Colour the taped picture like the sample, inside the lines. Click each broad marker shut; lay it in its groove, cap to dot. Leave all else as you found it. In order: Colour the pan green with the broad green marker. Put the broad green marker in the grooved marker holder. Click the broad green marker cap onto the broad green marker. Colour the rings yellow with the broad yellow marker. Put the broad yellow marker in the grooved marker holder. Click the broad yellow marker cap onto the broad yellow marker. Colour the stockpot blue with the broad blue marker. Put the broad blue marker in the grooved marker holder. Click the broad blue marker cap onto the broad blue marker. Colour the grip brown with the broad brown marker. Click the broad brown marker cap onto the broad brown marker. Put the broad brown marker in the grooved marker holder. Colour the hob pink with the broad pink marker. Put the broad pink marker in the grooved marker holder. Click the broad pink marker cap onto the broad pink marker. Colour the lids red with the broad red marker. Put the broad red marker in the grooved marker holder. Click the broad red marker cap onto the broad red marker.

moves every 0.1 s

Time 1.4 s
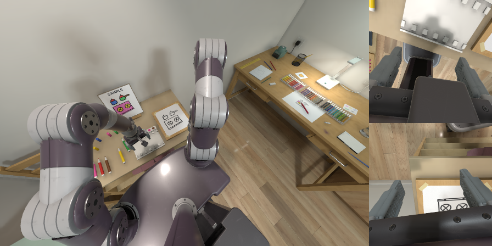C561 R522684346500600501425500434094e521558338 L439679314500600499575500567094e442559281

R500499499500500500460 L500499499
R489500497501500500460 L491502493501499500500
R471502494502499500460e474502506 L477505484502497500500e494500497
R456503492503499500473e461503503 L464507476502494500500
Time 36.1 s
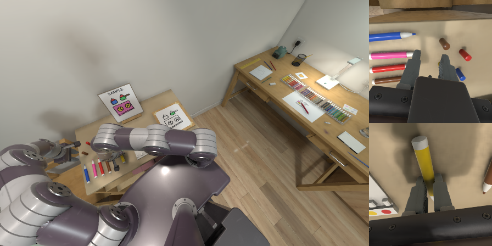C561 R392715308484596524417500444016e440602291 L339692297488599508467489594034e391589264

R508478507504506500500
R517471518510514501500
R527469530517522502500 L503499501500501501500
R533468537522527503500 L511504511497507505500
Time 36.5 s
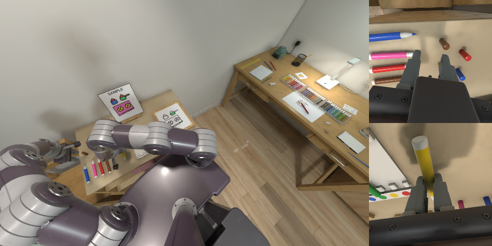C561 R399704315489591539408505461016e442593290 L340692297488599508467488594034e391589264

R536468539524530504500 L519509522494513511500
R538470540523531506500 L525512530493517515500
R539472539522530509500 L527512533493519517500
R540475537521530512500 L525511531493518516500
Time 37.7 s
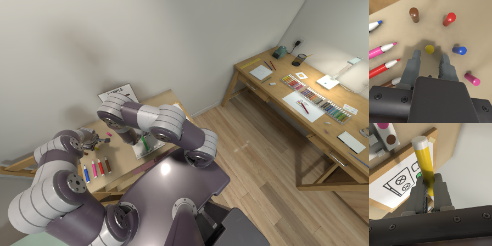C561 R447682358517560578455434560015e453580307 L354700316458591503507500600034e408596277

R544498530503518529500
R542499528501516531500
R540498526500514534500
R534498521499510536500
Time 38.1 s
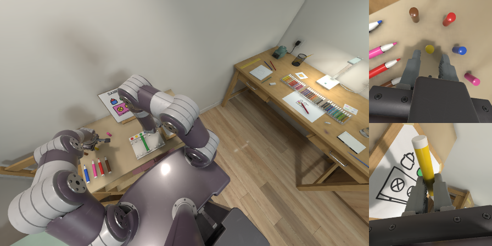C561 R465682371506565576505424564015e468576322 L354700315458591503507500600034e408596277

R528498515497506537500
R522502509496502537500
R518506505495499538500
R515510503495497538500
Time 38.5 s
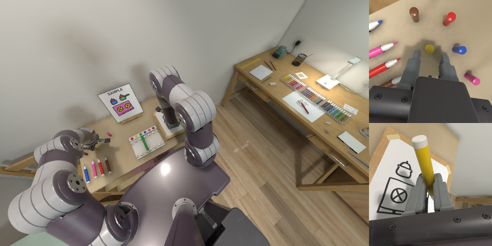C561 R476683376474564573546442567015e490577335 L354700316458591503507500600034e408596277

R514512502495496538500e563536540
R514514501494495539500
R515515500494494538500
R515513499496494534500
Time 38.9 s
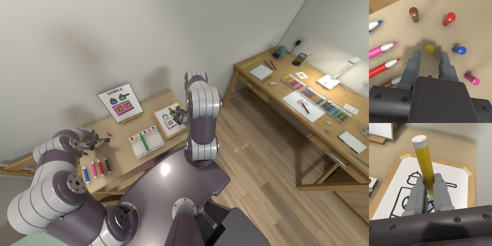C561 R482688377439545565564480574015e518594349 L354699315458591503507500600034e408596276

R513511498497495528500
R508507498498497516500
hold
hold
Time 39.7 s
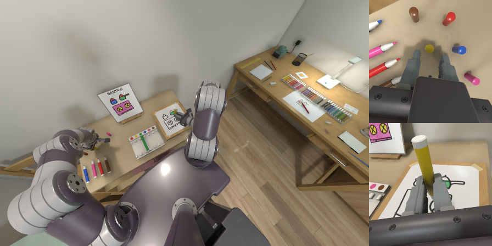C561 R486692377425529560562499578015e532607351 L354699315458591503507500600034e407596276

hold
R499499498
R498499498 L499500498
hold
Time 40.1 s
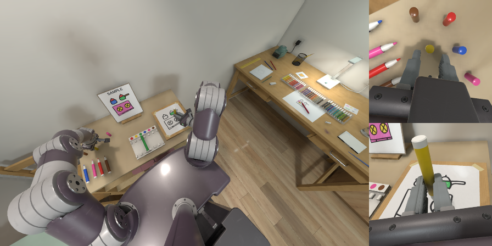C561 R486692376425529560562499578015e531607351 L354700315458591503507500600034e407596276

hold
R502505500
R503511502
R503511502
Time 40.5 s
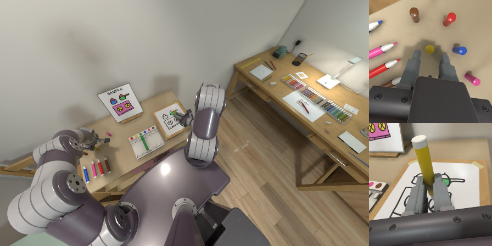C561 R486695377425529559562499578015e532610351 L353700315458591503507500600034e407596276

R501507499
R501502497
R501500496
R502500498
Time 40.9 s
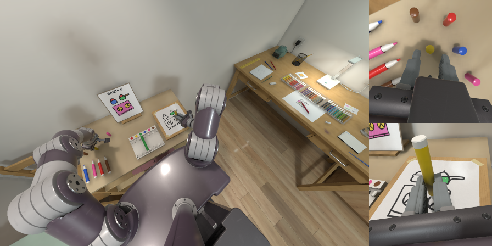C561 R487696377425529560562499578015e533612351 L354700315458591503507500600034e407596276

R503500501
R501500501
R498500499
R497500499
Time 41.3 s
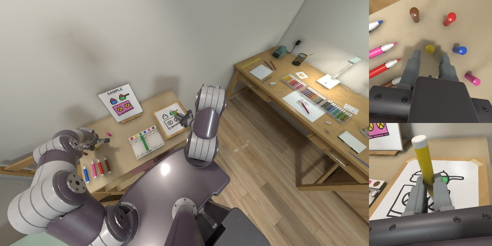C561 R487696377425529560562499578015e532612351 L353700315458591503507500600034e407596277

R498500499500500500500
hold
hold
R497500498
R495500496
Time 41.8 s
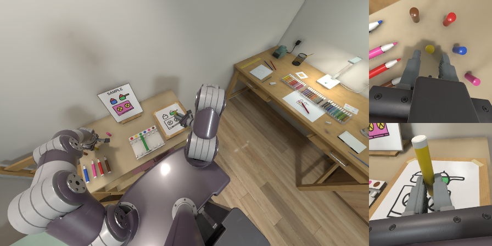C561 R486696377425529560562499578015e532612351 L353700315458591503507500600034e407596277

R499500495
R505500495
R508500499
R508500503
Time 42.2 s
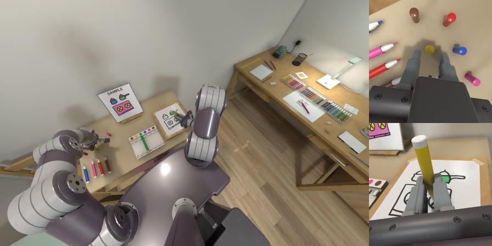C561 R487696376425529560562499578015e534612351 L354700315458591503507500600034e407596276

R503500505
R498500506
R494500503
R492500498
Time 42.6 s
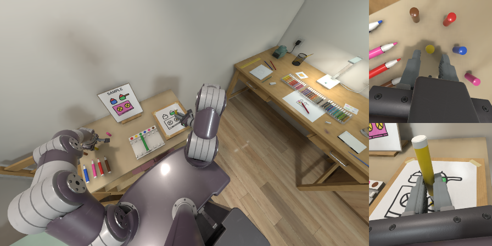C561 R487696378425529560562499578015e532611352 L353700315458591503507500600034e407596277

R493500492
R496500489
R501500491
R505500494
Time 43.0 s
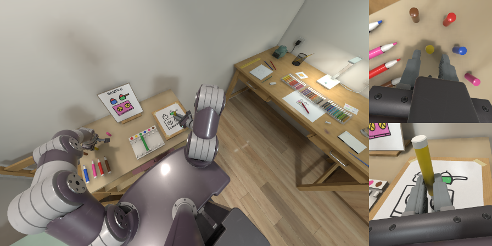C561 R486696376425528560562499578015e531612351 L354700315458591503507500600034e407596276

R508500498
R510500502
R508500506
R503500508
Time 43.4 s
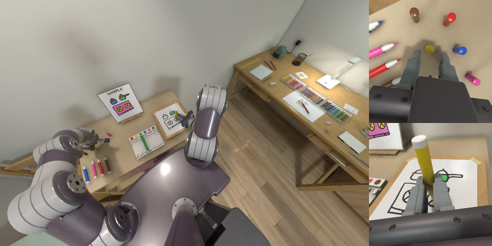C561 R489696377425529560562499578015e535612351 L353700315458591503507500600034e407596277

R498500508
R494500506
R492500502
R490500497
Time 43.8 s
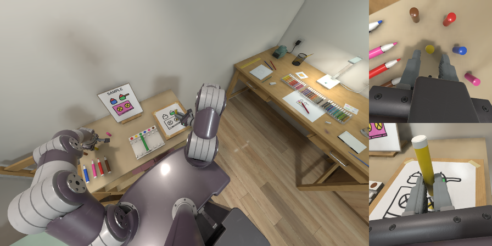C561 R487696379425529560562499578015e532611352 L353700315458591503507500600034e407596276

R491500493
R494500491
R500500489
R504500488
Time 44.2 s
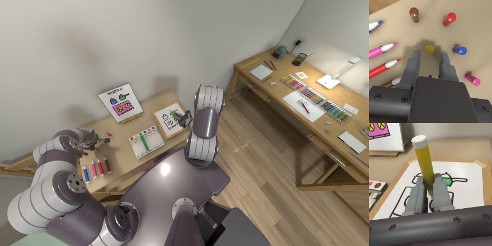C561 R485696376425528560562499578015e530612351 L354700315458591503507500600034e407596276

R505500491
R506500494
R509500499
R511500503
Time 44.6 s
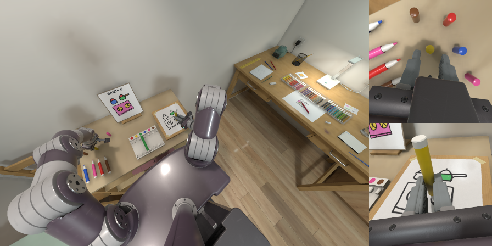C561 R488696374425529560562499578015e534612351 L354700315458591503507500600034e407596276

R509500507
R505500509
R500500510
R496500510
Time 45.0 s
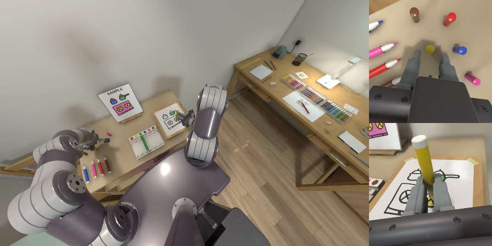C561 R490696378425529560562499578015e535612351 L353700315458591503507500600034e407596277

R492500506
R490500502
R489500498
R490500494
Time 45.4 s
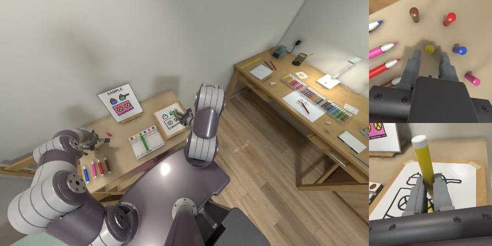C561 R486696380425529560562499578015e531611352 L353700315458591503507500600034e407596276

R492500491
R495500489
R499500488
R503500488
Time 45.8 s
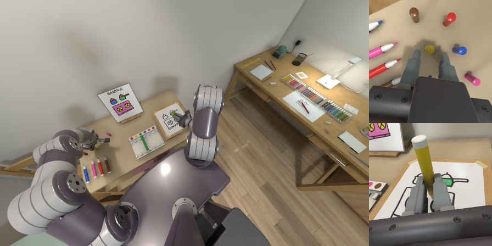C561 R484696376425529560562499578015e529612352 L354700315458591503507500600034e407596276

R507500490
R509500493
R508500495
R507500497
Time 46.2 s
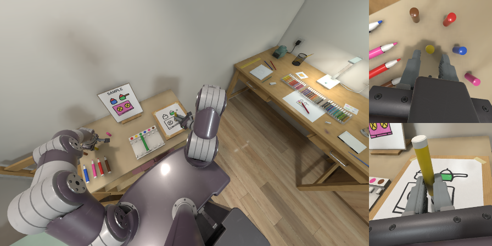C561 R487696374425528560562499578015e534612351 L353700315458591503507500600034e407596276

R507500500
R509500504
R508500506
R506500508
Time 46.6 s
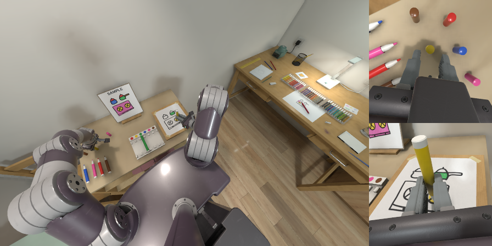C561 R490696375425529560562499578015e537612350 L353700315458591503507500600034e407596277

R502500508
R500500508
R497500508
R495500508
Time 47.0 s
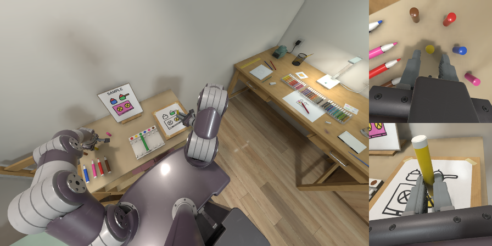C561 R490696379425529560562499578015e536611351 L353700315458591503507500600034e407596277

R494500505
R492500503
R492500501
R492500499e489500498
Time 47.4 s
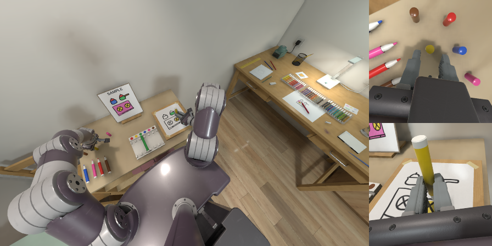C561 R487696381425529560562499578015e532611353 L353700315458591503507500600034e407596276

R492500497
R493500496
R496500496
hold
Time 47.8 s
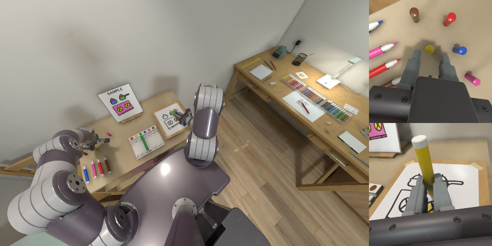C561 R485696380425529560562499578015e530611352 L353700315458591503507500600034e407596276

hold
hold
R498500497
R496500495
R495500493
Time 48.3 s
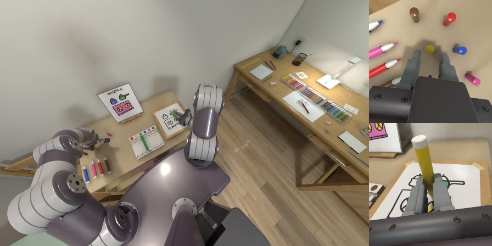C561 R484696380425529560562499578015e529611352 L353700315458591503507500600034e407596276

R496500491
R498500490
R500500489
R502500490
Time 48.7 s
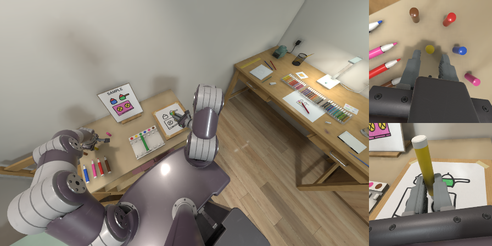C561 R483696377425529560562499578015e528612351 L354700315458591503507500600034e407596276

R504500491
R506500492
R507500494
R507500496
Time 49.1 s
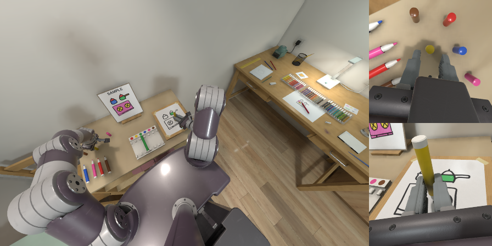C561 R485696374425528560562499578015e532612350 L354700315458591503507500600034e407596276

R507499498
R505497499
R501495499
R494495497
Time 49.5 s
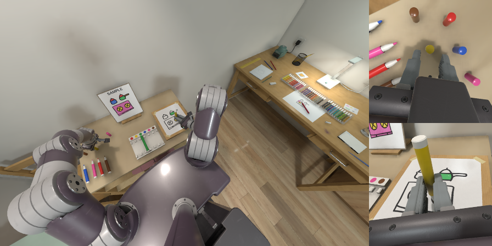C561 R487695373425529560562499578015e534611350 L353700315458591503507500600034e407596276

R487495495
R481497492
R477498490
R479500491
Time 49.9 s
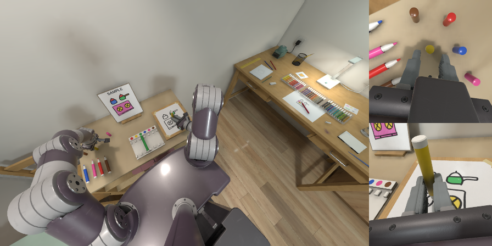C561 R480694371425529560562499578015e525611350 L353700315458591503507500600034e407596276

R485502493
R492504495
R498504497
R500502499
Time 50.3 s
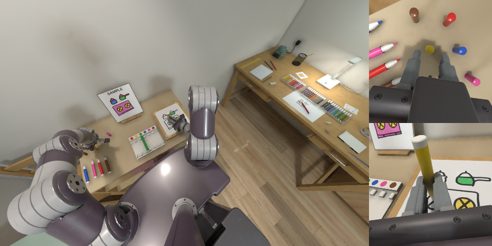C561 R475696369425529560562499578015e519613350 L354700315458591503507500600034e408596276

hold
hold
hold
R498500498
R496500497
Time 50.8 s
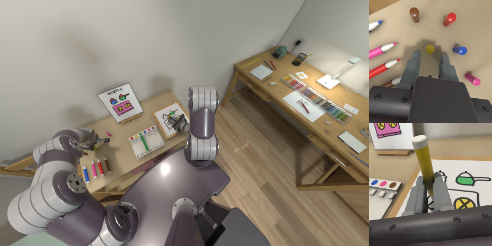C561 R475696369425529560562499578015e518613350 L353700315458591503507500600034e407596276

R497500499
R499500502
R502500502
R504500499
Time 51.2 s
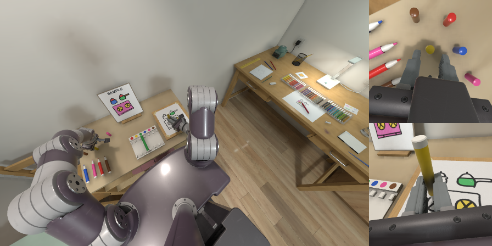C561 R474696370425529560562499578015e518613351 L354700315458591503507500600034e407596277

R503500494
R499500492
R495500496
R493500501
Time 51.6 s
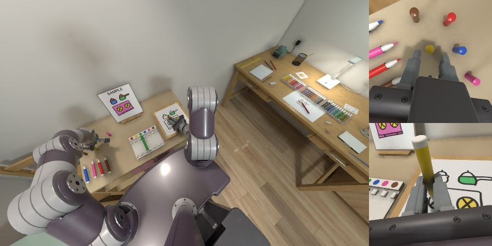C561 R474696368425529560562499578015e517613350 L353700315458591503507500600034e407596276

R497500505
R502500507
R507500505
R510500501
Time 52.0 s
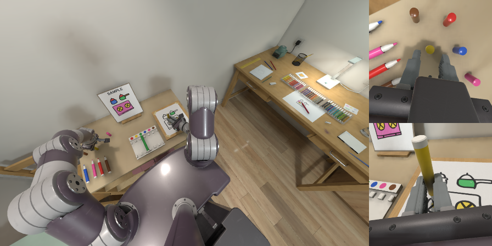C561 R474696370425529560562499578015e518613351 L354700315458591503507500600034e408596276

R507500495
R502500492
R498500490
R495500490
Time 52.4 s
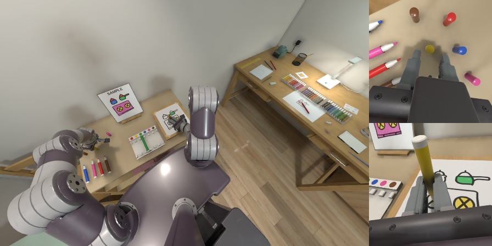C561 R476696369425528560562499578015e519613350 L353700315458591503507500600034e407596276

R493500494
R493500498
R493500504
R495500508
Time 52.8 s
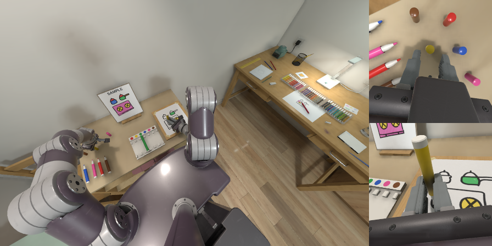C561 R472696368425529560562499578015e515613350 L353700315458591503507500600034e407596277

R500500509
R506500508
R510500506
R511500502
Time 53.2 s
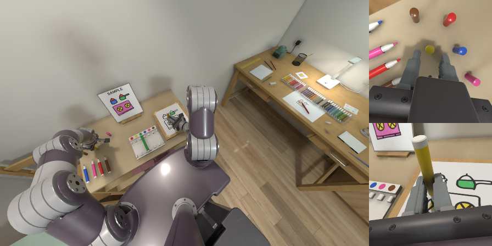C561 R474696371425529560562500578015e518613351 L354700315458591503507500600034e408596276

R510500496
R507500491
R501500489
R496500489
